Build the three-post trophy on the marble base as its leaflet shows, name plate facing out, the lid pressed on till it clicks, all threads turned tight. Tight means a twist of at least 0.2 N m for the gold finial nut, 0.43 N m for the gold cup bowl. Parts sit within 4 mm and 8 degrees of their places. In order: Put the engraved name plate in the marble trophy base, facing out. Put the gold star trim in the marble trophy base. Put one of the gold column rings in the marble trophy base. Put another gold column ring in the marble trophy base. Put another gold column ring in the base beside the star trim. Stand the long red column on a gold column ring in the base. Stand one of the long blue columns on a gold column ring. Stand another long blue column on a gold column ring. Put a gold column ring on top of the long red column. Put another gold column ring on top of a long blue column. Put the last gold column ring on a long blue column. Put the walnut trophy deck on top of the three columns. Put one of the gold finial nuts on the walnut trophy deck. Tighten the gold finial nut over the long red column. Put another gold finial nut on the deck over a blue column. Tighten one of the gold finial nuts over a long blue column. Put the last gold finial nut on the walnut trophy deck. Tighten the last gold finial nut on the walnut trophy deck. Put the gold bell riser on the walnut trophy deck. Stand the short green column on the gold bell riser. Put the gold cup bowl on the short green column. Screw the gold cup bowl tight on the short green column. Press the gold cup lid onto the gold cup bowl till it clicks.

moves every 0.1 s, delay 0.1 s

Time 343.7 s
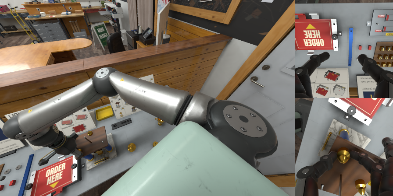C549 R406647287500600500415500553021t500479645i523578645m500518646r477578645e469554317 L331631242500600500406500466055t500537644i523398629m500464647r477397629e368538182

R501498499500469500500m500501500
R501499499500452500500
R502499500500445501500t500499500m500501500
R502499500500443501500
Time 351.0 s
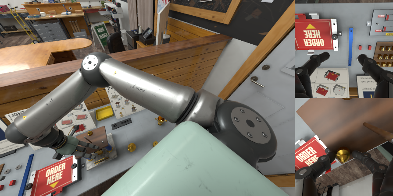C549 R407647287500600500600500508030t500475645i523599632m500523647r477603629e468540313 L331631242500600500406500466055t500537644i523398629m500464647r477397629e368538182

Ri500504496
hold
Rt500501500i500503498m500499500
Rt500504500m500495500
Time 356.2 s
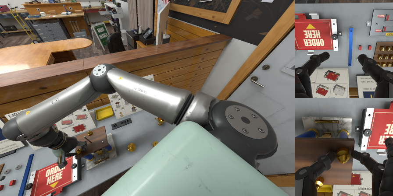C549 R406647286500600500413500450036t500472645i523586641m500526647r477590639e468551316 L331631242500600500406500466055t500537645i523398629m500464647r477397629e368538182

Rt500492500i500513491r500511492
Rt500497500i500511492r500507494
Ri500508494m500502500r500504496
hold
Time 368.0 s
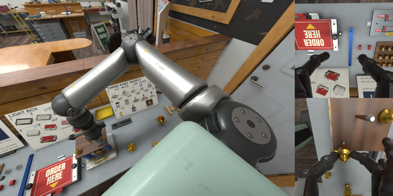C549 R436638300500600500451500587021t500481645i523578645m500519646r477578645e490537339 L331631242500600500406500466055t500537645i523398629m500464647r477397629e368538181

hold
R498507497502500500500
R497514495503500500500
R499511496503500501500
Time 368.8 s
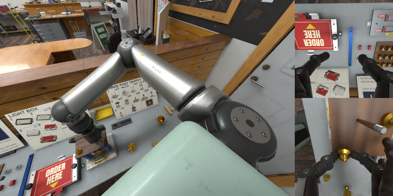C549 R435643299499600503451497587021t500481645i523578645m500519646r477578645e487539337 L331631242500600500406500466055t500537644i523398629m500464647r477397629e368538181

hold
hold
R502499500
hold
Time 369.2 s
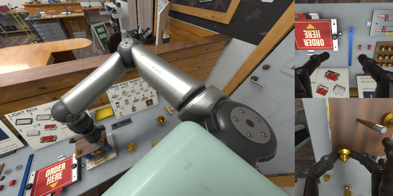C549 R435643299499600503451497587021t500481645i523578645m500519646r477578645e487539337 L331631242500600500406500466055t500537644i523398629m500464647r477397629e368538182

hold
hold
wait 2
R502500499499500499500
R502502499
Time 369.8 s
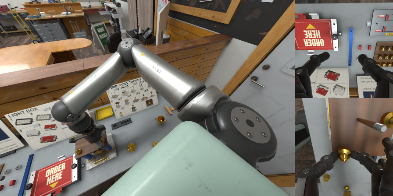C549 R435643299499600503451497587021t500481645i523578645m500519646r477578645e487539338 L331631242500600500406500466055t500537644i523398629m500464647r477397629e368538181

R502503500
R502504500
R502504500
R501504500
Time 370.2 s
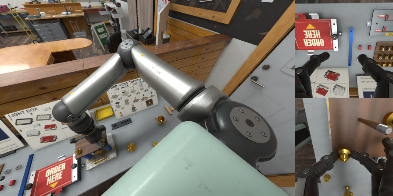C549 R435644299500600502451498587021t500481645i523578645m500519646r477578645e487541337 L331631242500600500406500466055t500537645i523398629m500464647r477397629e368538181

R502504500
R502504500
R502504500
R502499500
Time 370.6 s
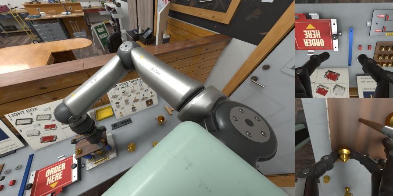C549 R435646299500600502451498587021t500481645i523578645m500519646r477578645e487542337 L331631242500600500406500466055t500537644i523398629m500464647r477397629e368538181

hold
hold
hold
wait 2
R502499500500504500500
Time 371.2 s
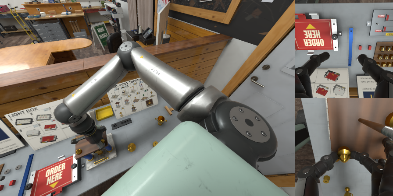C549 R435646299500600502451498587021t500481645i523578645m500519646r477578645e487542337 L331631242500600500406500466055t500537644i523398629m500464647r477397629e368538182

R502499499500523500500
R502500499500543500500e497500497
R501500499500551500500
R501499499500552500500e499507500
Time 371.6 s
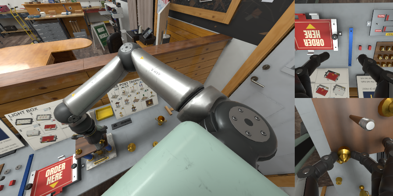C549 R435646299501600502492498600021t500481645i523578645m500519646r477578645e487542337 L331630242500600500406500466055t500537645i523398629m500464647r477397629e368538181

R501499500500554500500e500502501
R501500500500554500500
R501500500500554500500e500500500
R501499501500553499500
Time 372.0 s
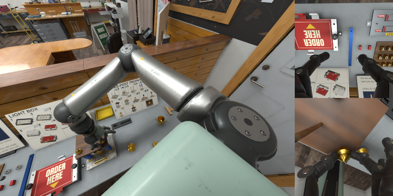C549 R435647299502600501559498580021t500480645i523578645m500519646r477578645e487545338 L331631242500600500406500466055t500537644i523398629m500464647r477397629e368538182

R502499501500553499500e500504500
R502500501500554500500e501500501
R502500501501553500500
R502499501500553499500e501503501
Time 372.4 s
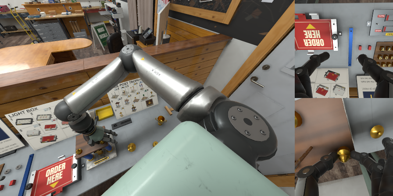C549 R435647299501600499600499503021t500480645i523578645m500519646r477578645e488546339 L331631242500600500406500466055t500537644i523398629m500464647r477397629e368538182

R502499501500555499500e501500501
R503500501500554499500
R503500501500553500500e503501503
R503499501500553500500
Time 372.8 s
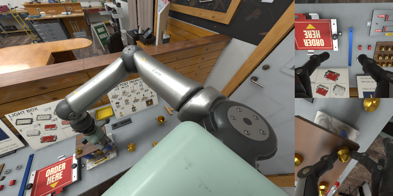C549 R435647299500600497570498428021t500480645i523578645m500519646r477578645e489546340 L331631242500600500406500466055t500537645i523398629m500464647r477397629e368538182

R503499501500554499500e501503501
R504500501500553499500e500499500
R504500501500554499500e500501500
R504500500500554499500e498498498
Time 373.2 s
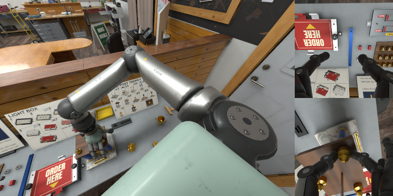C549 R435646299498600498507498400021t500480645i523578645m500519646r477578645e490546340 L331631242500600500406500466055t500537644i523398629m500464647r477397629e368538181

R504499500500554500500e499499499
R504499500500550500500e499501499
R504500500500530500500e498501498
R503499499500510500500
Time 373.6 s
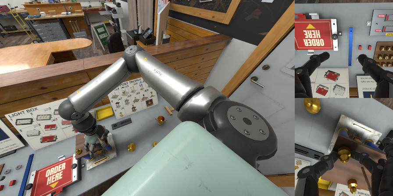C549 R435646300497600500429498430021t500481645i523578645m500519646r477578645e490546340 L331631242500600500406500466055t500537644i523398629m500464647r477397629e368538181

R503499499
hold
Rt500507498m500487496
R503500499500495500500t500502499m500496499
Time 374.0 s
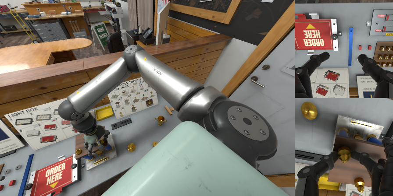C549 R435646300497600500426498433021t500481645i523578645m500520646r477578645e490546340 L331631242500600500406500466055t500537644i523398629m500464647r477397629e368538181

R503500499500487500500t500499500m500501500
R503500499500469500500
R502500499500452500500t500499500
R501499499501444500500t500499500m500500499e493484492
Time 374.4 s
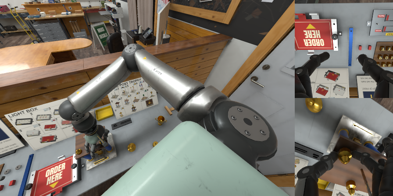C549 R435647299498600499461498408025t500479645i523578645m500522647r477578645e489544340 L331631242500600500406500466055t500537645i523398629m500464647r477397629e368538181

R501499499501443500500t500497500m500502500
R502499499501444500500t500497500m500502500
R502499499501444500500e493485491
R502499499501443500500m500499500
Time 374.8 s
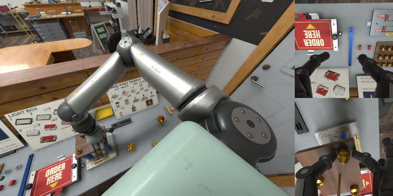C549 R435646299499600500535500406029t500477645i523578645m500523646r477578645e487538337 L331631242500600500406500466055t500537644i523398629m500464647r477397629e368538181

R502499500500444501500m500499500e494482489
R502500500500444501500
R502499501500443500500t500501500
R502499500500443500500
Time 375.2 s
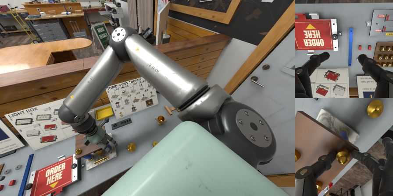C549 R435647299500600500594500466029t500476645i523578645m500522646r477578645e485530333 L331631242500600500406500466055t500537644i523398629m500464647r477397629e368538181

R502499500500444501500
R502499501500443501500t500502499
R502499501500443500500e494485486
R501499500500444500500e496493492
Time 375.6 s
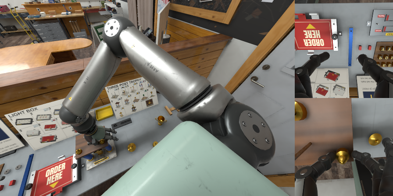C549 R435647300500600500587500549029t500476645i523578645m500522646r477578645e483524328 L331631242500600500406500466055t500537644i523398629m500464647r477397629e368538181

R502499500500444501500e499502500
R502500501500444501500t500502499e499501500
R502500501500447500500e499503501
R501499500500467500500t500502500
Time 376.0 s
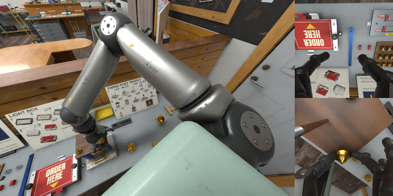C549 R435647300500600500521500598028t500476645i523578645m500522646r477578645e482522326 L331631242500600500406500466055t500537644i523398629m500464647r477397629e368538182

hold
R501499500500499500500
R502499500500500500500
hold
Rt500501500i500524484m500499500r500525484
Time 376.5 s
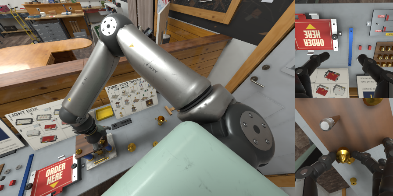C549 R435647300500600500502500600028t500477645i523578645m500522646r477578645e482523327 L331631242500600500406500466055t500537644i523398629m500464647r477397629e368538182

Rt500500501m500496500
Rt500499500
Rt500500499m500496501
Rt500500499m500496500
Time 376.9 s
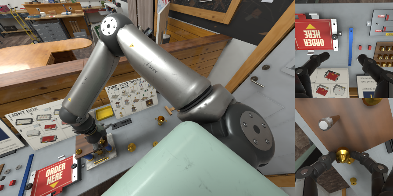C549 R435647300500600500502500600026t500476645i523601630m500519646r477602630e482522327 L331631242500600500406500466055t500537645i523398629m500464647r477397629e368538182

Rt500501500m500495500
Rt500504499m500496498
Rt500507498i500497503m500492497r500497502
R501499500500504500500t500509498i500494505m500490496r500493506
R501499500500524500500m500489496
R501499500500546500500t500509498i500494505r500494505
